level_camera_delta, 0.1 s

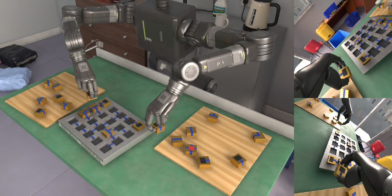R -236 625 949, 0 100 1, 46 1 -89, 30, tips 15 24 124, 24 69 125, 6 69 125, -10 43 56, -22 42 51. L 38 619 734, 0 100 0, 80 0 60, 30, tips 15 -24 124, 24 -69 125, 6 -69 125, -10 -43 56, -22 -42 51. Base. Camera 704, 0 57 82, 100 0 0

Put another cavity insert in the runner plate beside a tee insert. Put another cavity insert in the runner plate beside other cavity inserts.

R530499453499481500485t502523493i498488497m500490496r500500500l500500500 L450499546500491501485t502479494i499511497m499510496r500500500l501500500 B500500500
